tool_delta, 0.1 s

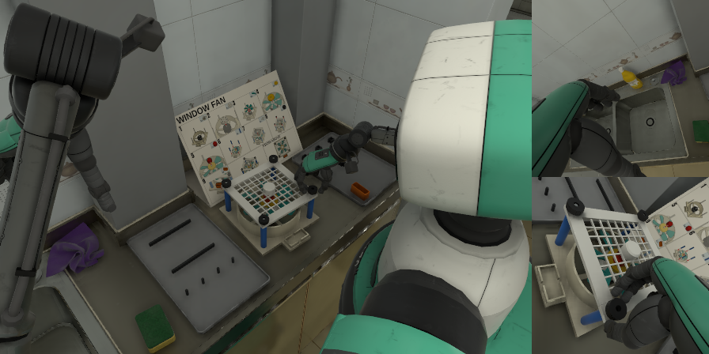R 137 809 812, 0 100 0, -98 0 17, 30, tips 15 24 125, 24 70 126, 6 69 125, -10 40 63, -21 39 56. L -228 332 339, 0 100 0, 87 0 -49, 96, tips 15 12 123, 21 -106 124, 4 -106 125, -13 -107 122, -28 -104 102. Base. Camera 1719, 0 69 73, 100 -1 0

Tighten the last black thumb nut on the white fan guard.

R500501499499500448500t500500500i499500500m500500500r500500502l500499503 L500500500 B500500500
